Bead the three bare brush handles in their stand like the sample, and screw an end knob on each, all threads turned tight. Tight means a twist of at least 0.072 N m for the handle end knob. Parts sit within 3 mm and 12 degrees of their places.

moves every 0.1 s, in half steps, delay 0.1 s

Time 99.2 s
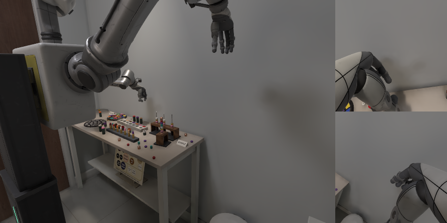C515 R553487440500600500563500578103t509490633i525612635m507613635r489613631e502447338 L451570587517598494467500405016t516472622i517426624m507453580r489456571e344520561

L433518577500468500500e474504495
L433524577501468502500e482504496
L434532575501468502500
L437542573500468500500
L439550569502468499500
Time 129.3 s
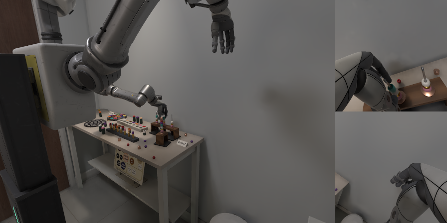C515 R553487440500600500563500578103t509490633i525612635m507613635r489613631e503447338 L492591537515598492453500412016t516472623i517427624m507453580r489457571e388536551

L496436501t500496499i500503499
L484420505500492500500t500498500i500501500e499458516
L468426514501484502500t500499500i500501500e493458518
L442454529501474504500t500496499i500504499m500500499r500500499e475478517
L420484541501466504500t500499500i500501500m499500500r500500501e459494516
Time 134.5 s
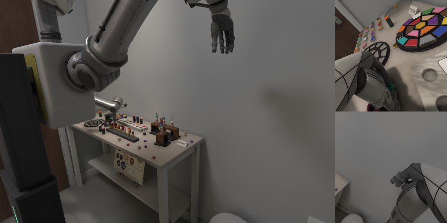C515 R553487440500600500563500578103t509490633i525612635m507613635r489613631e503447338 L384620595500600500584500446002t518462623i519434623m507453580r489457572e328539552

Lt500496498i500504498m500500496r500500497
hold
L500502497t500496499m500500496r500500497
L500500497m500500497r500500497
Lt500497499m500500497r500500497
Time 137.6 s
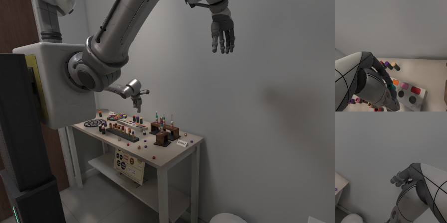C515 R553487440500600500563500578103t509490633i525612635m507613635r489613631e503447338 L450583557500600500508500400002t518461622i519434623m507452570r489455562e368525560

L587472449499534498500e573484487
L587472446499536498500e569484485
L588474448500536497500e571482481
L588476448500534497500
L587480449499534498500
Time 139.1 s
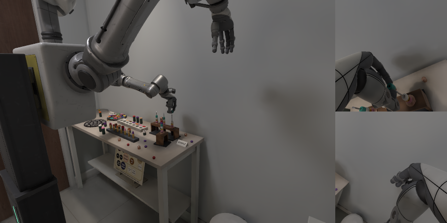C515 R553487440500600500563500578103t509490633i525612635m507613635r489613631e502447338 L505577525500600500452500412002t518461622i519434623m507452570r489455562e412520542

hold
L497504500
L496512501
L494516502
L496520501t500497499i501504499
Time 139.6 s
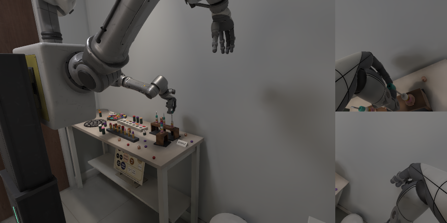C515 R553487440500600500563500578103t509490633i525612635m507613635r489613631e502447338 L505578525500600500453500412002t518461622i519434623m507452570r489455562e412521542

L497530500t499497499
L497542500t499497499e501522492
L497546500t499496499e503522490
L497542500t499497499i500503499e503520490
L497524500t500499500i500501500
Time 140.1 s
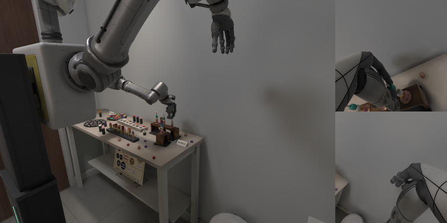C515 R553487440500600500563500578103t509490633i525612635m507613635r489613631e502447338 L505588525500600500453500412002t518462622i519435623m507452570r489455562e412526541

L497506500t500501500i500499500
hold
Lt500501500i500499500
L497498500t500501500i500499500
Lt500503500i500497500
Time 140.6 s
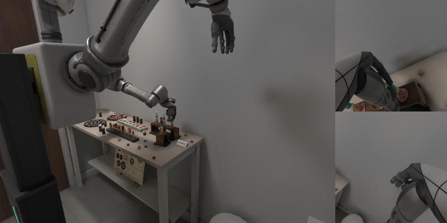C515 R553487440500600500563500578103t509490633i525612635m507613635r489613631e502447338 L505591525500600500453500412004t517463622i519433623m507452570r489455562e412527540

Lt499508500i499493500m500501503r500501503
Li499494500m500501506r500501505
Li499497500m500500507r500501506
Lm500500506r500501505
L496498501t500501500m500500504r500501504
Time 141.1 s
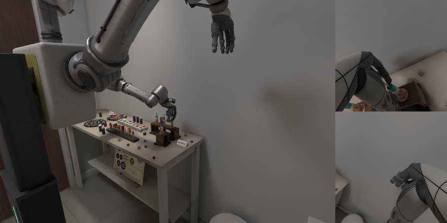C515 R553487440500600500563500578103t509490633i525612635m507613635r489613631e502447338 L505591525500600500453500412015t516471622i518427623m507453575r489456567e412527540

Lt500501500m500500503
hold
hold
L497464500
L493434498
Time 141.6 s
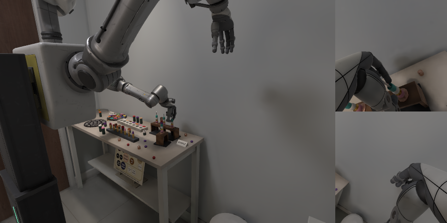C515 R553487440500600500563500578103t509490633i525612635m507613635r489613631e502447338 L505591525500600500453500412016t516472622i518427623m507453580r489457571e412527540

L475432494499506498500
L450456488498512497500
L428498485495516494500e436504541
L413540481494520492500e419528539
L409564479494522492500e411542532
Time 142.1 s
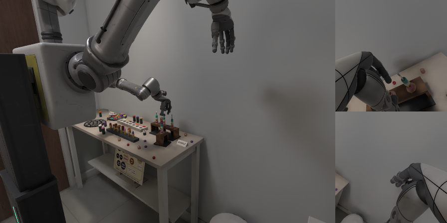C515 R553487440500600500563500578103t509490633i525612635m507613635r489613631e502447338 L494581523504600498445501417016t516472622i518427623m507453580r489457571e403523548

L410570478492524493500
L413572478492524493500
L416572479492522493500
L417576480492522493500e408542508
L421576482491522494500
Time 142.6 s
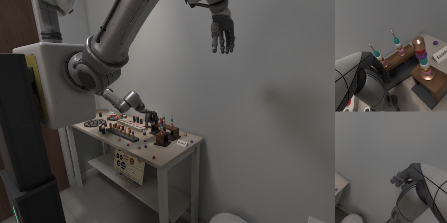C515 R553487440500600500563500578103t509490633i525612635m507613635r489613631e503447338 L472600517510599491429501430016t516472622i518427623m507453580r489457571e379535554

L436570486495514496500
L453558488496506498500
L475536494
hold
L497500500500500500500
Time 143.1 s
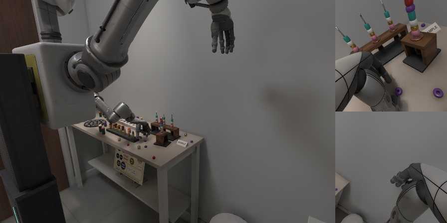C515 R553487440500600500563500578103t509490633i525612635m507613635r489613631e503447338 L460615514511598486423500437016t516472622i518427623m507453580r489457571e362545553

hold
L497500500
L502510496e510504497
L505522494t500498500i500501500e512512493
L507528492e513518490
L504526492t500496499i500503499m500500498r500499498
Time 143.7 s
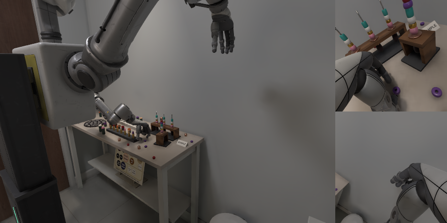C515 R553487440500600500563500578103t509490633i525612635m507613635r489613631e503447338 L461617513511598486422500437016t516472622i518427623m507453580r489457571e363546552

L501514494t500499500i500500501m500500501r500500501
Lt500497499i500503499m500500499r500500499
L497502500m500500497r500500498
Lt500497500r500500497
Lm500500497r500500497
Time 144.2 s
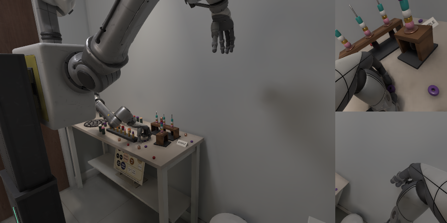C515 R553487440500600500563500578103t509490633i525612635m507613635r489613631e503447338 L462621512511598486422500437010t517468621i518430622m507453578r489457570e364549551

L497498500i500501500m500500497r500499497
Lt500499500
Lt500499500i500502500m500500498r500499498
Lt500499500
Lt500499500
Lt500498500i500501500
hold
Li500501500
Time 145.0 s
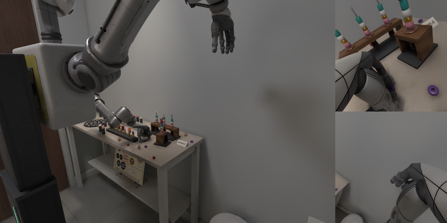C515 R553487440500600500563500578103t509490633i525612635m507613635r489613631e503447338 L462621512511598486423500437006t517465621i518433622m507453573r489455565e364549551

L497498500
hold
Lt500499500i500501500
hold
Lr500500501
Li500501500
hold
Lt500499500
Li500502500
L497492500
L497486500
L497482500t500498500
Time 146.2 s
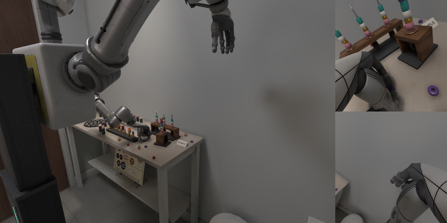C515 R553487440500600500563500578103t509490633i525612635m507613635r489613631e503447338 L461620512511598486423500437004t517464622i518434623m507453573r489455566e364548551

L497482500
L497488500
L500494500t500498499i500502499
hold
L497498500
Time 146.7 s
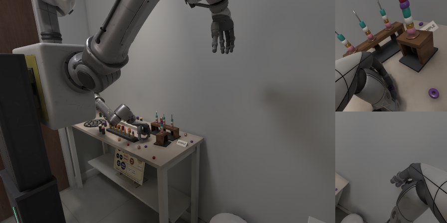C515 R553487440500600500563500578103t509490633i525612635m507613635r489613631e503447338 L462617512511598486423500437004t517463622i518434623m507453573r489455566e364547552

L497498500
L500478503t500498500
L504450505500498500500e511468514
L514422512e521448521
L528408524500496500500e528436524
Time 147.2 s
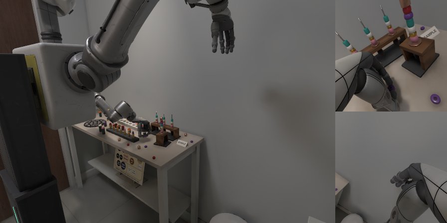C515 R553487440500600500563500578103t509490633i525612635m507613635r489613631e503447338 L462610513511598486423500436004t517463622i518434623m507453573r489455566e365544553

L540404532500496500500e533430523
L548406539500496500500e537428519
L555412546500496500500e539430515
L560418549500496500500e540436510
L566428553502496499500e545442503
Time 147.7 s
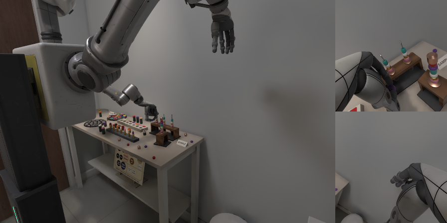C515 R553487440500600500563500578103t509490633i525612635m507613635r489613631e503447338 L475586523512598487425500433003t517463622i518434623m507453573r489455566e373526559

L569438558502496499500
L563462553
L550492542500498500500
L529506525
L510504510
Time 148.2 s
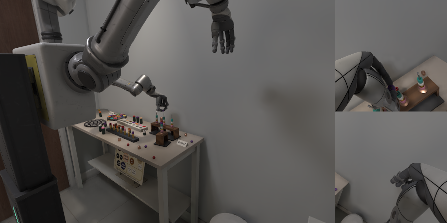C515 R554487440500600500563500578103t509490633i525612635m507613635r489613631e503447338 L492577536511598487427499432003t517463622i518434623m507453573r489455566e383516558

hold
hold
hold
hold
L497500500
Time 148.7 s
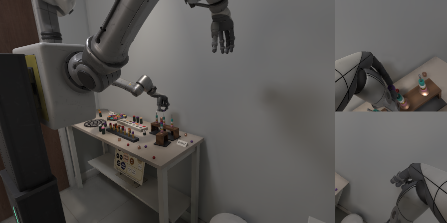C515 R553487440500600500563500578103t509490633i525612635m507613635r489613631e503447338 L492577536512598487427500431003t517463622i518434623m507453573r489455566e384516558

L498500501
L497500500
hold
hold
hold
L497506500
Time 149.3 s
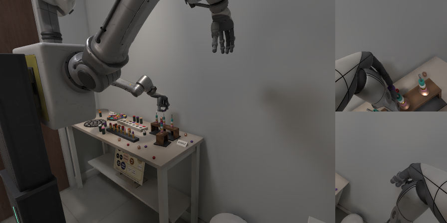C515 R553487440500600500563500578103t509490633i525612635m507613635r489613631e503447338 L492577536512598487427500431003t517463622i518434623m507453573r489455566e384517558

L498514501
L497520500
L497524500e500512497
L497532500e504518495
L497534500i500502500e502524493
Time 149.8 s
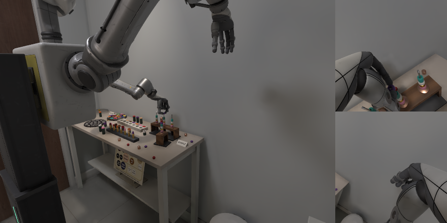C515 R553487440500600500563500578103t509490633i525612635m507613635r489613631e503447338 L493583537512598487427500431003t517463622i518434623m507453573r489455566e384519557

L497524500t500499500i500501500e499518496
L496508501t500501500i500499500e503508498
L496500501502498499500e502502499
L497498500t500501500i500499500
Lt500501500i500499500
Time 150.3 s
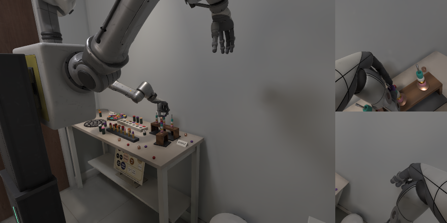C515 R553487440500600500563500578103t509490633i525612635m507613635r489613631e503447338 L492587537512598488428500431005t517464622i518433623m507453573r489455566e384522557

Lt499503500i499497500
Lt499507500i499494500m500500502r500500502
Lm500500504r500501504
Lm500500505r500501504
Lm500500504r500501503
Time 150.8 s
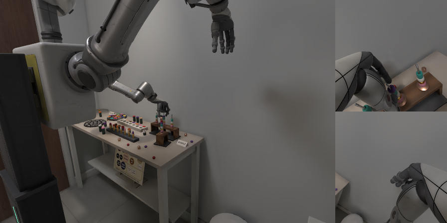C515 R553487440500600500563500578103t509490633i525612635m507613635r489613631e503447338 L493587537512598488428500431014t516470622i518427623m507453576r489456568e385522557

L497496500t500501500m500500503r500500502
hold
Lr500500501
Lm500500501
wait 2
L496468498
L494442495t500497499i500503499m500500499r500500499
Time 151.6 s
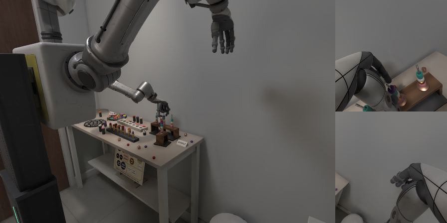C515 R553487440500600500563500578103t509490633i525612635m507613635r489613631e503447338 L493587537512598488428500431016t516472622i517427623m507453580r489457571e385522557

L479442476500492500500t500499500i500501500m500499500r500501500
L465464454500482500500t500499500r500500501e506490501
L455500434500476500500t500497500i500502500m500500498r500500498e512514493
L451532426498476501500t500500501i500500501m500500501r500499500
L450552425498476501500t500497499i500503499m500500499r500500499
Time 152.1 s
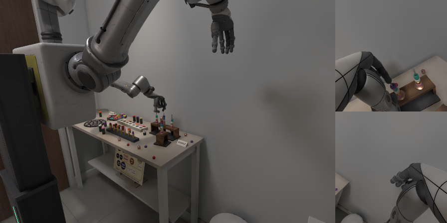C515 R553487440500600500563500578103t509490633i525612635m507613635r489613631e503447338 L487577528514598489436501423013t516470622i518428623m507453580r489457571e385519557

L450560428501474502500t500501500i500500501m500500501r500500501
L451562429501474502500e523570467
L451564429498474501500e520570464
L452566431500474500500e518574458
L453566432500476500500i500501499e516578452
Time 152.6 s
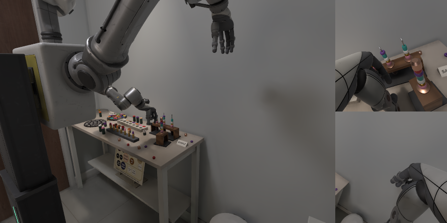C515 R553487440500600500563500578103t509490633i525612635m507613635r489613631e503447338 L474593510516598492455500410013t516469622i518429624m507453580r489457571e389537550

L456568436500476500500e513578447
L459570440501478502500e508574448
L466564453501486502500e503556458
L475552467e497538472
L485528484e497518487
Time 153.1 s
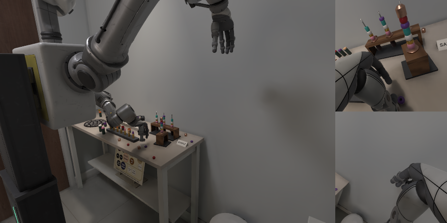C515 R553487440500600500563500578103t509490633i525612635m507613635r489613631e503447338 L464611494517598496474501404012t516470622i518429623m507453580r489457571e391556537

L494510495
hold
hold
L504508499
L510520500
